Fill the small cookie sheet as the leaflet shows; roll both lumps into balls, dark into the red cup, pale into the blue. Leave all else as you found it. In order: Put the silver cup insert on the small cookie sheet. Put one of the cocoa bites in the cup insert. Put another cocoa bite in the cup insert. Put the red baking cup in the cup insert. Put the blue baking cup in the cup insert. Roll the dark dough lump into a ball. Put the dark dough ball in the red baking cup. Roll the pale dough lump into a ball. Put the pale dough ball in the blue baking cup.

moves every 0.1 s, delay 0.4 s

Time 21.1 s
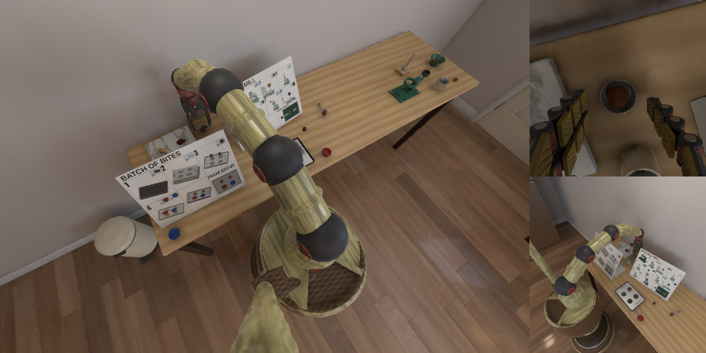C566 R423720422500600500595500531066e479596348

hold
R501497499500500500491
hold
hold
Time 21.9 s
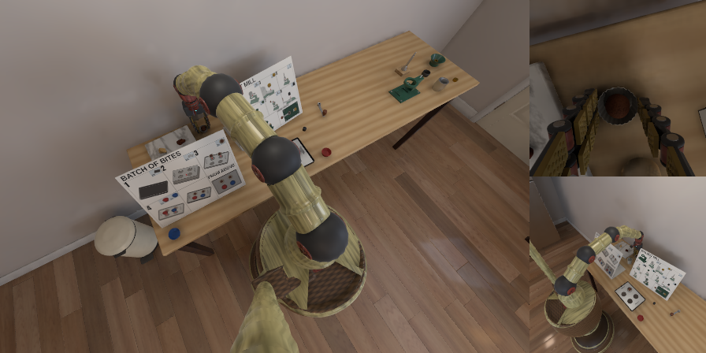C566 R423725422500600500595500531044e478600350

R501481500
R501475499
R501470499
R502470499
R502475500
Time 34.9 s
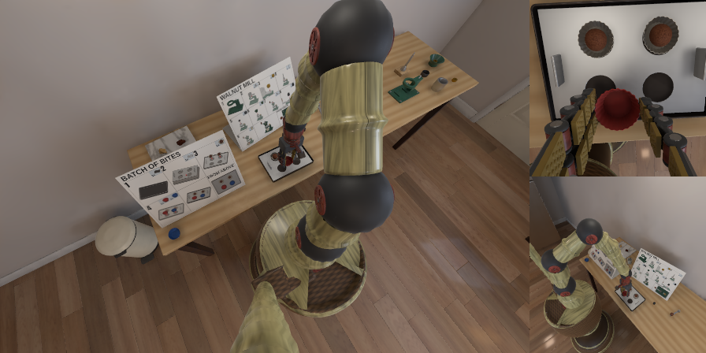C566 R530713365501600500589499546048e534548322

hold
hold
hold
R501499500
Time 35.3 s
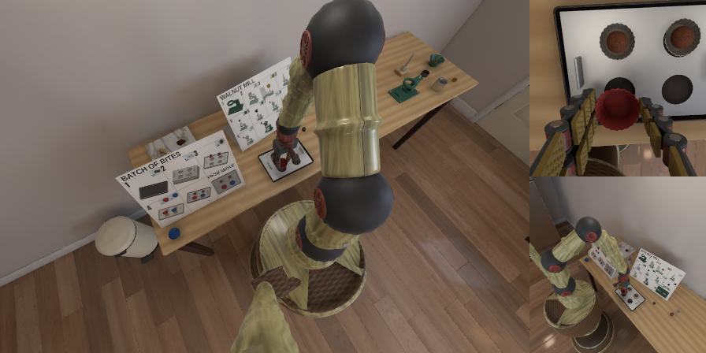C566 R525713363501600500589499546048e532548321

hold
hold
hold
R501507500
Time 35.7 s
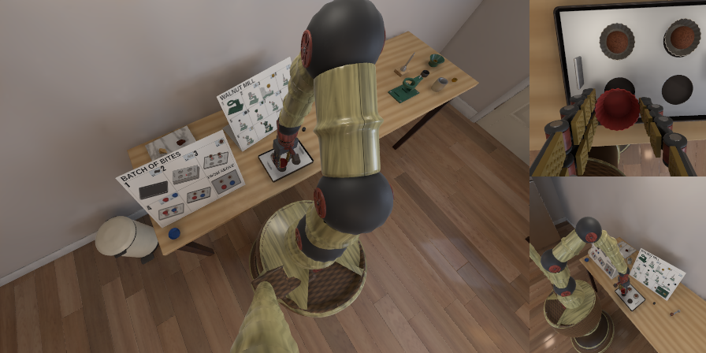C566 R525713363500600500589500546048e532548321

R501515500
R501519500
R501516501
R501512500
R501509499501500500510
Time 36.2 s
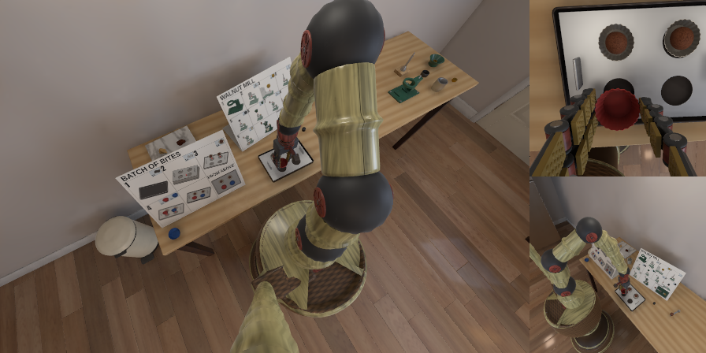C566 R526714364500600500589500546048e532549323

R501507499
R500506499
R500503499
hold
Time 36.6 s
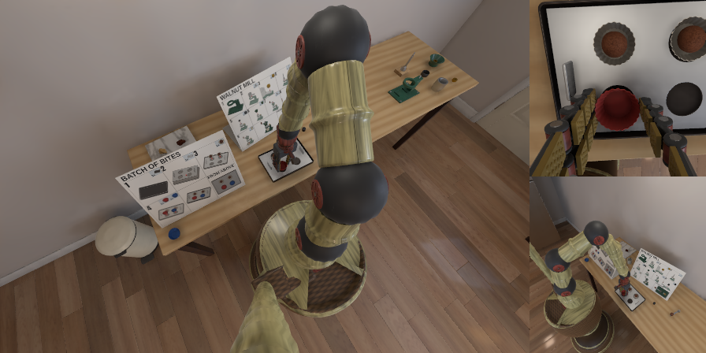C566 R526722364500600499589500546048e531554328

R501499499
hold
hold
hold
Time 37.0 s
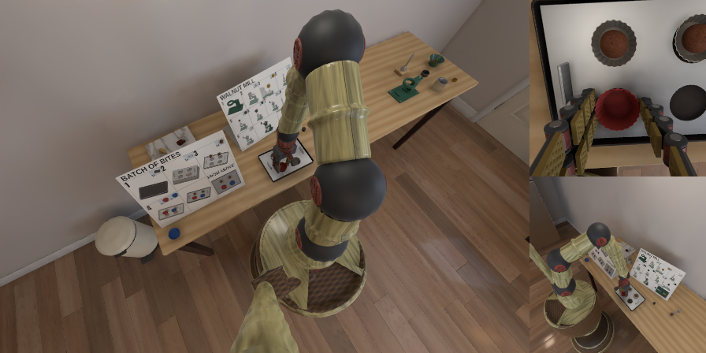C566 R526725364500600500589500546051e531556331

R499484498
R495471495500500500512
R484468483
R472475469
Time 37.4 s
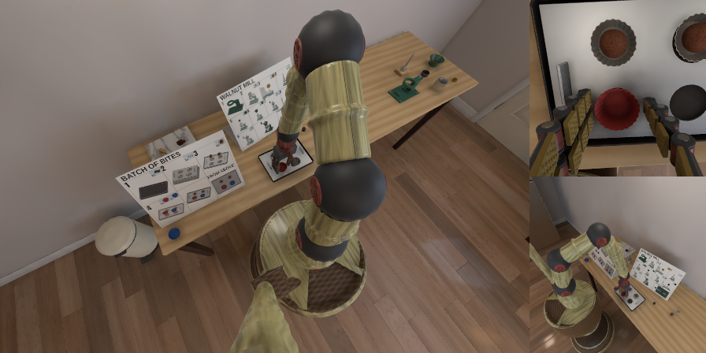C566 R526726364500600500589500546058e531557331

R464485462
R461493460
R460498459499500501500
R461499458
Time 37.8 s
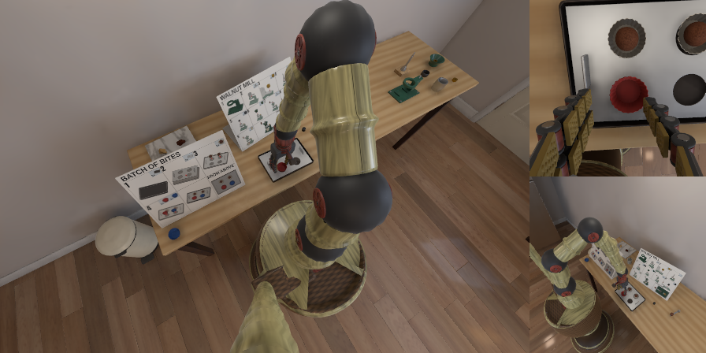C566 R521716359500600500589499546058e530550322

R461499457
R461499457
R461499458
R461499458
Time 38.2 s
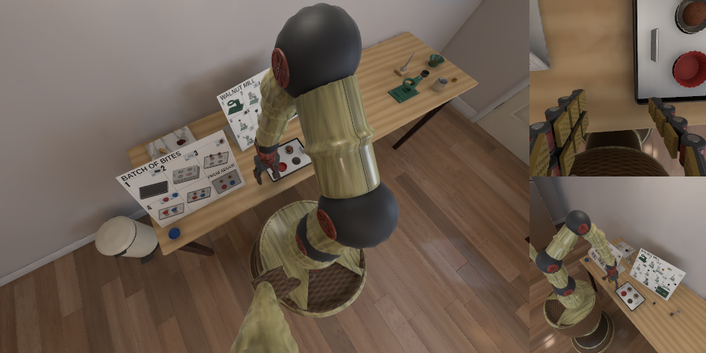C566 R505713343501600501589498546070e521545311

R461499458
R461499458
R462499458
R464499459
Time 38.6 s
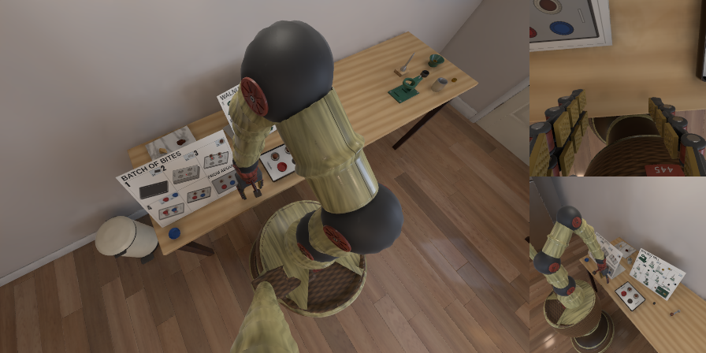C566 R488713326502600501589498546070e511544302

R469499466
R476498474
R487498485
R496499494
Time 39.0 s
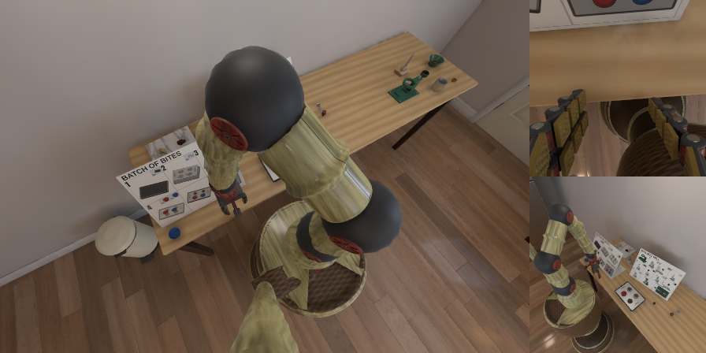C566 R472713309502600502589498546070e502544292

hold
hold
B500501500
B501507500
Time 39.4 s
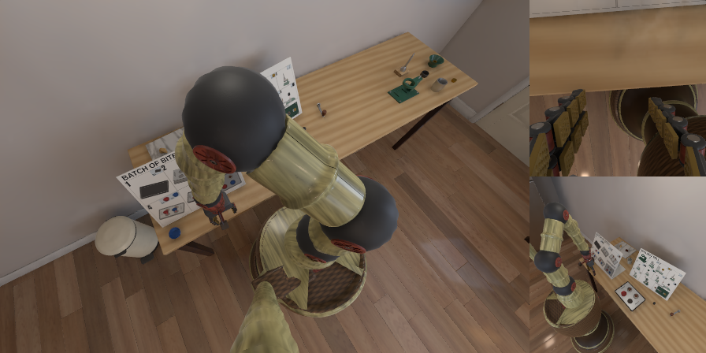C566 R463713301501600501589498546070e497545286

B503517500
B505528500
R498499499500500500500 B507539500
B508548500
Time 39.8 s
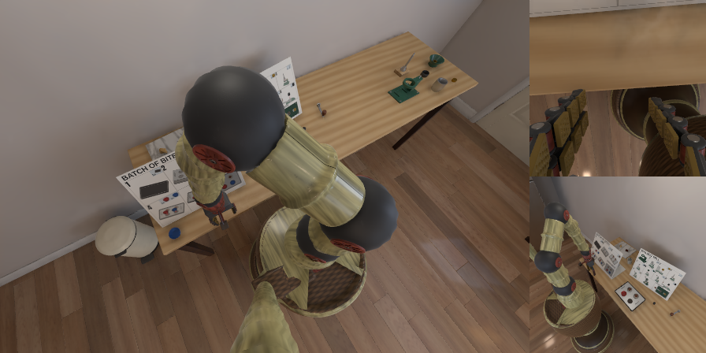C566 R463713300500600500589499546070e497545286

B509554500
B509557500
B510557500
B509555500
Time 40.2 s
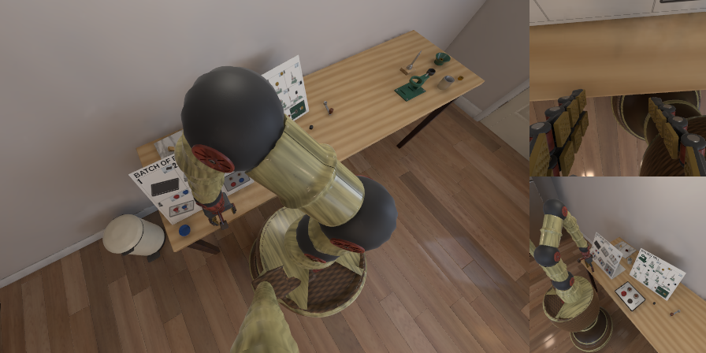C566 R462713300500600500589500546070e498545287

B508551500
B507543500
B506533500
B504522500
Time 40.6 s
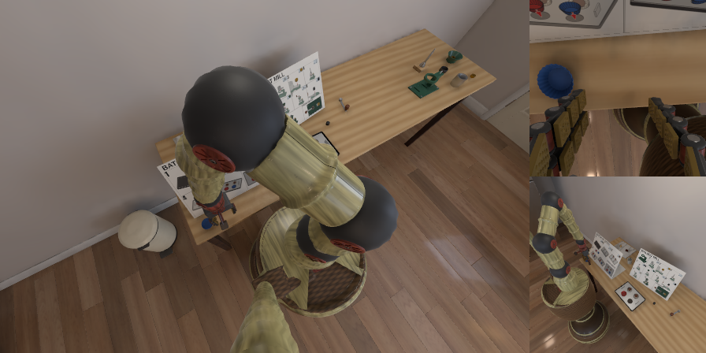C566 R463713301500600500589500546070e500545287

B502510500
hold
hold
R499509500500500500496
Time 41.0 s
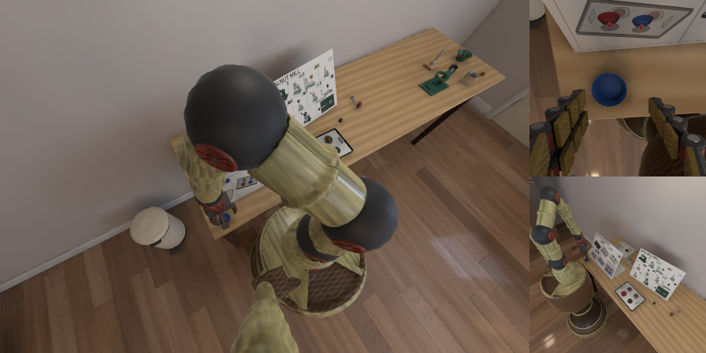C566 R464713301500600500589499546070e499545287

R496521500
R496526501500500500500
R498523501
R502517500500500501491
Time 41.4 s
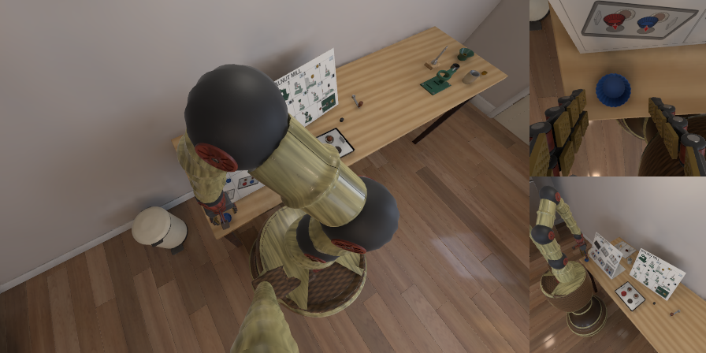C566 R463713301500600500589500546070e497545286

R503512499
R502506500
hold
hold
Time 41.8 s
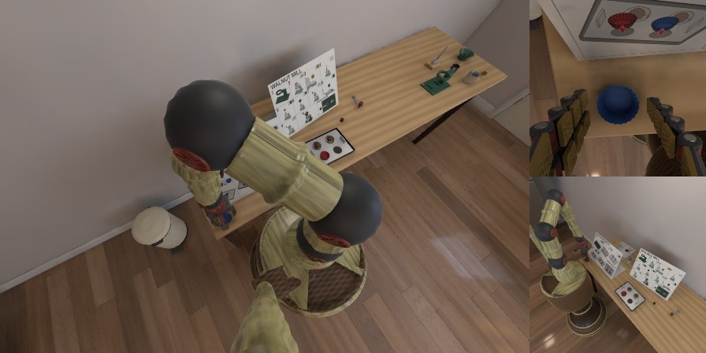C566 R462723301501600500589499546066e489552290

R501498499500500501490
hold
hold
hold
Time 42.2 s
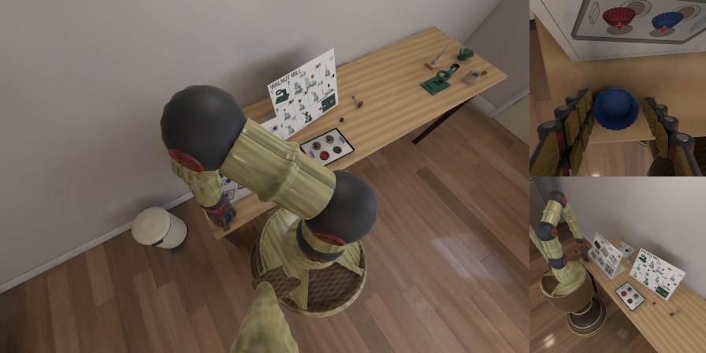C566 R462727301500600500589500546057e486555291

R501498500
R501495500
R501490500
R501482499
R501476499
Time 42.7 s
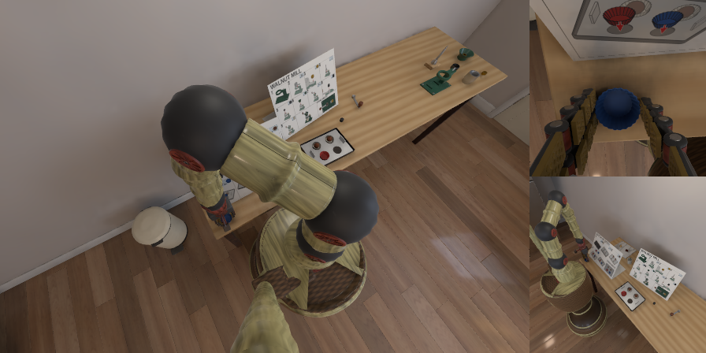C566 R462726301500600500589500546048e486555291

R501472500
R502471500
R501475500
R501482499
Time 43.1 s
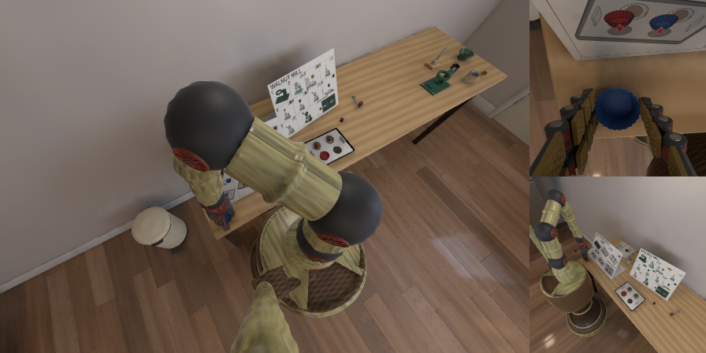C566 R462723301499600500589501546048e489552290

R501491500500500499500
R501496500
hold
hold
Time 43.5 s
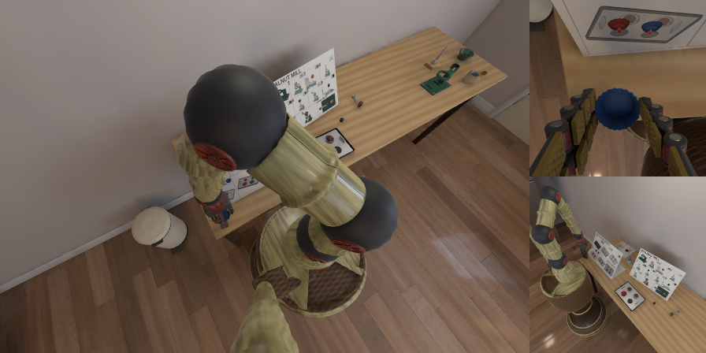C566 R462713301499600500589501546048e498544286

hold
hold
hold
hold
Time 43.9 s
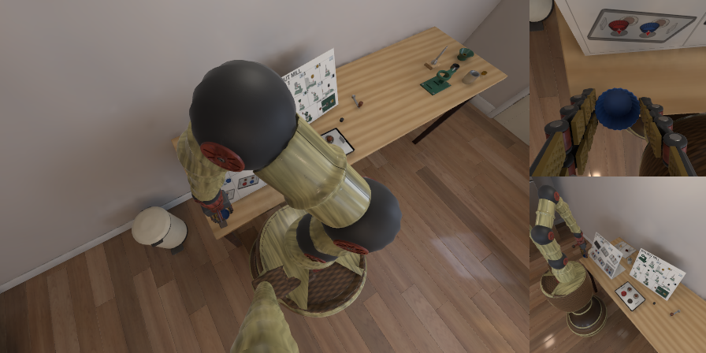C566 R462709301500600500589500546048e500543285

hold
R513499507
R526499515
R537499523
R544500528
R547500529
R547500529
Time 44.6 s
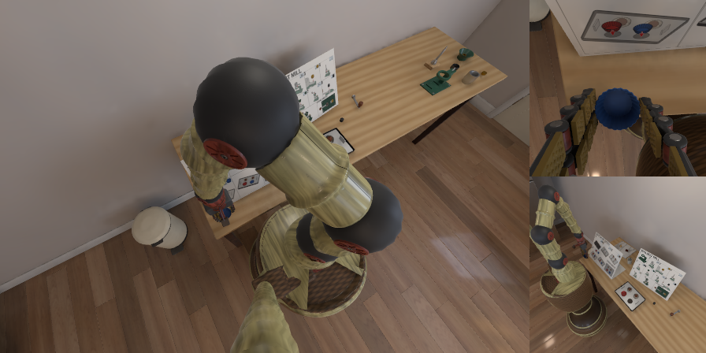C566 R466709303500600500589500546048e501543286

R547500530
R548501530
R548501529
R548500530
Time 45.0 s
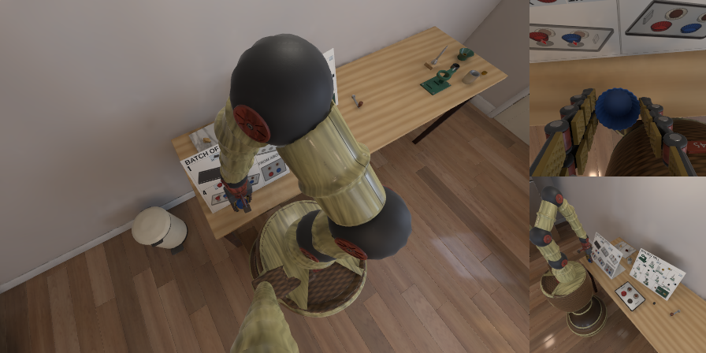C566 R483710314499600499589501546048e509542292

R548500530
R548500530
R548500530
R548500530
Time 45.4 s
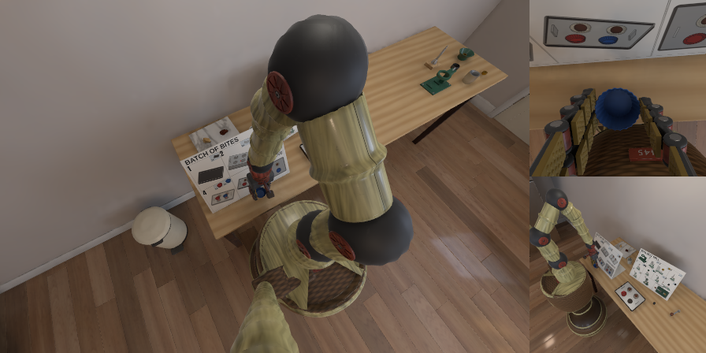C566 R502711327498600499589502546048e519542300

R548500530
R548500530
R548500530
R547500530
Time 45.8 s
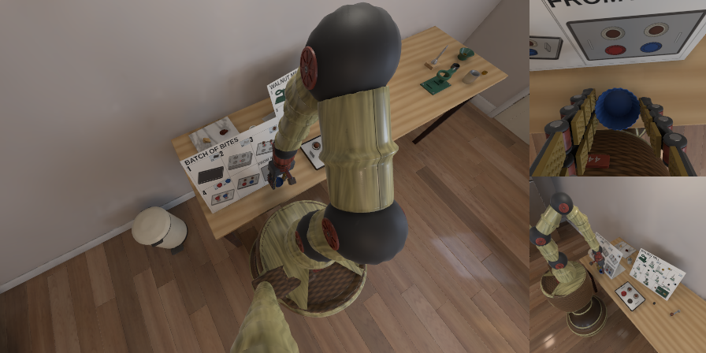C566 R522711339498600499589502546048e530542306

R547500529
R547500529
R547500530501500498500
R547500530
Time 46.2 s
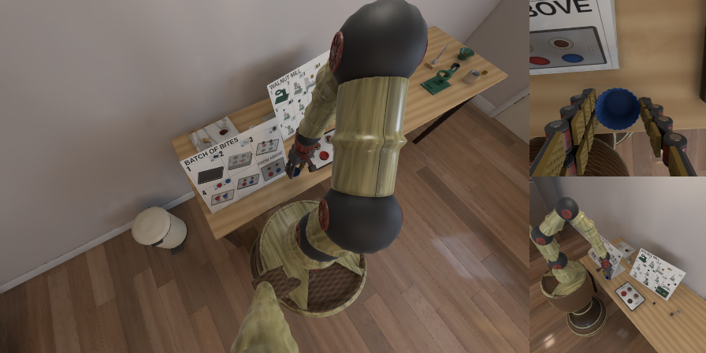C566 R542712352498600499589502546048e540545313

R546500529
R546499529
R546499530
R546500529
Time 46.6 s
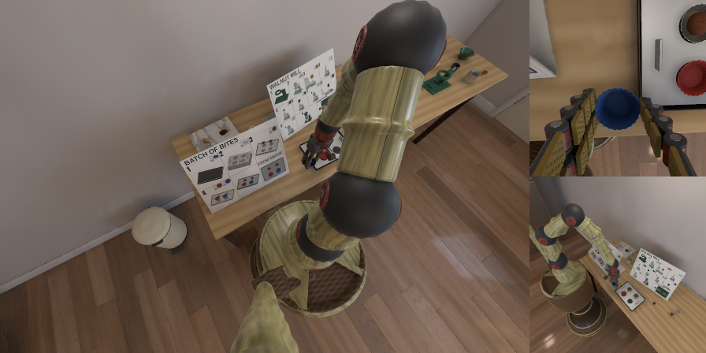C566 R561713365498600500589502546048e551548320

R545500529
R543499528
R537499524
R528499517
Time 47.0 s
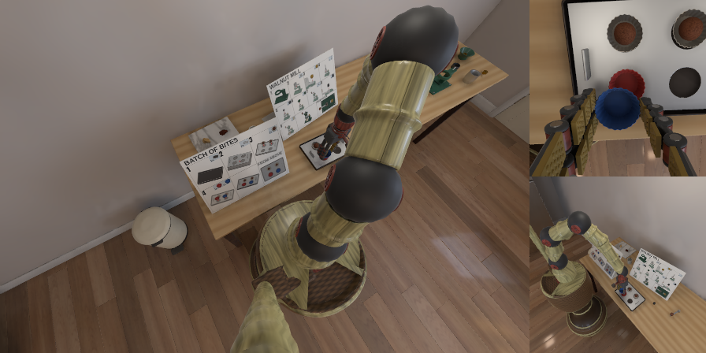C566 R581713377498600499589502546048e561553326

R514498508
R504497503
hold
hold
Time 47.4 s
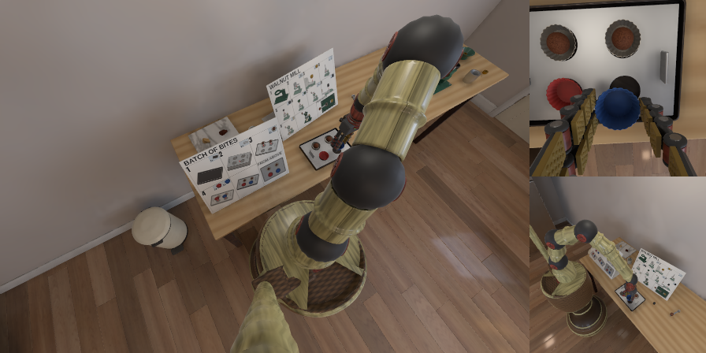C566 R597714388498600499589502546048e570559331

hold
R500499499
R499499498
R498499498
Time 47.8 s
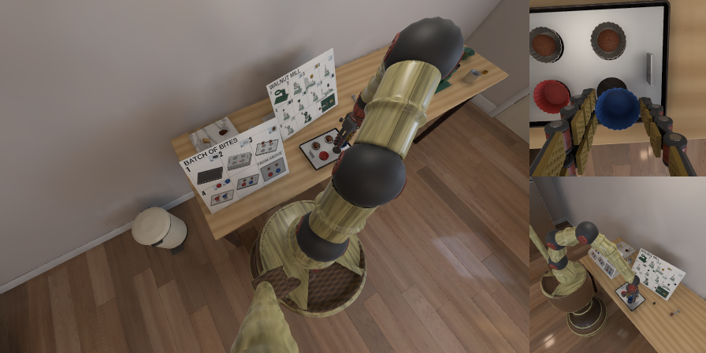C566 R600714390499600500589501546048e572560332

hold
hold
hold
R497506498
R495514497500499499500
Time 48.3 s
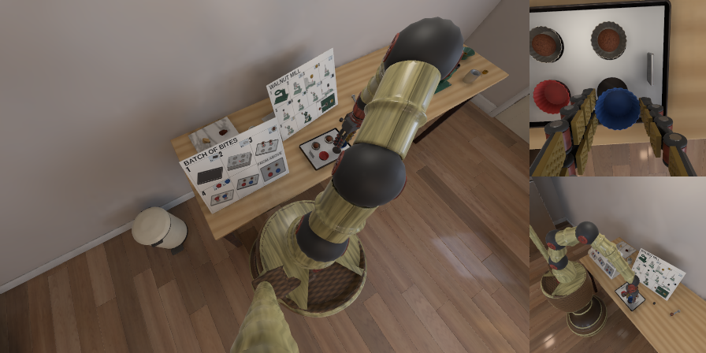C566 R600714389499600500589501546048e572560332

R495518496
R497515498
R499512498
R499508498501500500510
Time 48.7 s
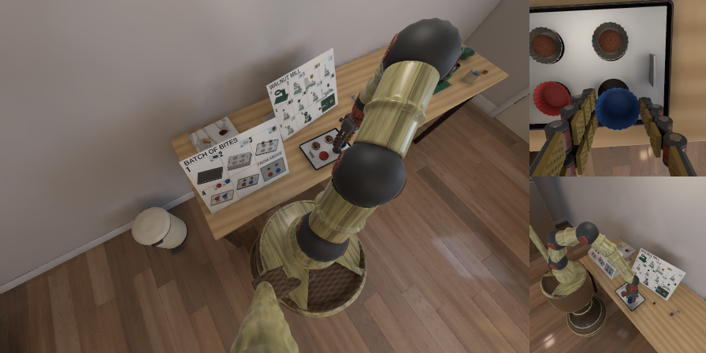C566 R599716389499600500589501546048e572561333

R499507498
R499506498
R500503499
R500500499
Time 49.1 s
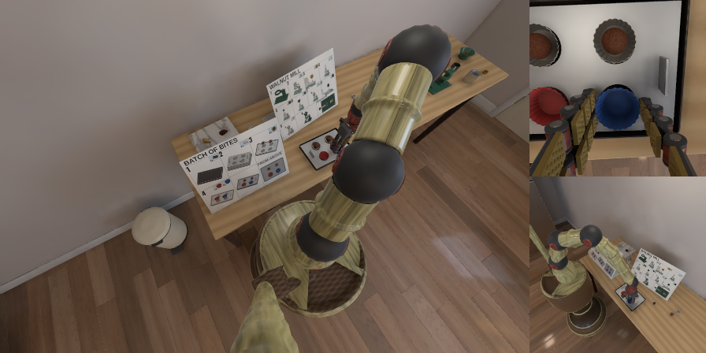C566 R598723389500600500588500547048e572565336

hold
hold
hold
hold
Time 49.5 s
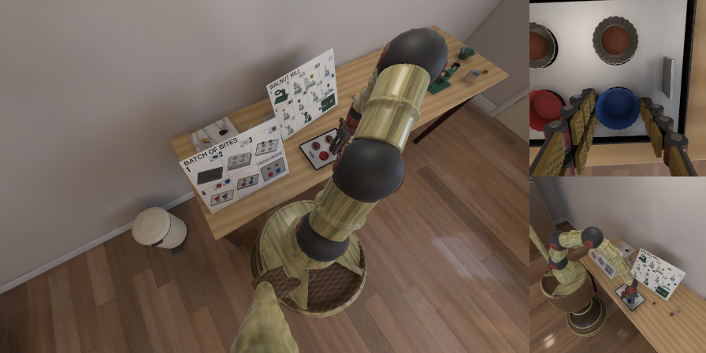C566 R598726389500600500588500547052e573567337

hold
hold
R500497499
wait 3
R498485499
R495471500500500500504
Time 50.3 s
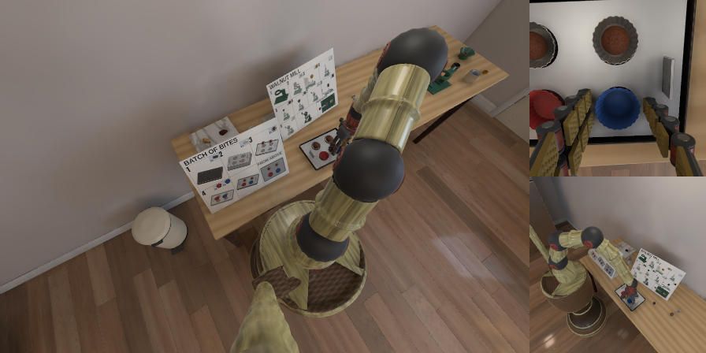C566 R598726388500600500588500547058e573567337

R484460503
R472459505
R462463509
R457468511
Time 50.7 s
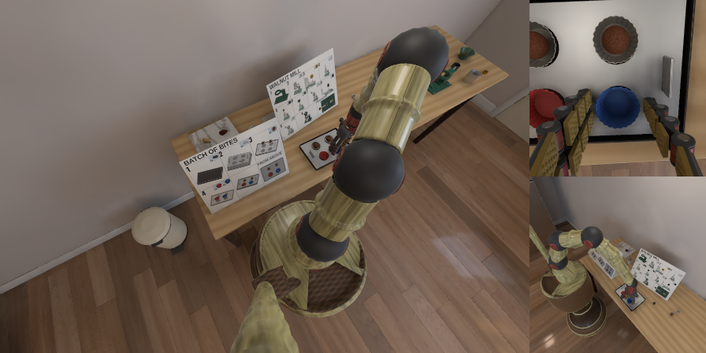C566 R597724388500600500588500547058e572566336

R454471513499499501500
R453472512
R453473511500499501500
R453473511
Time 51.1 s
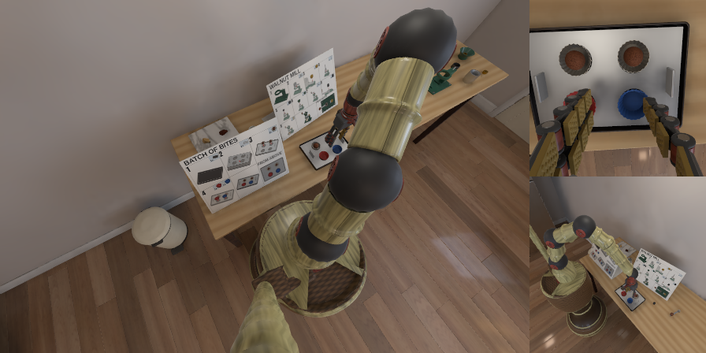C566 R587708392501600501588499547060e563555330

R453473511500499501500
R453473512500498501500
R452474512
R451476512
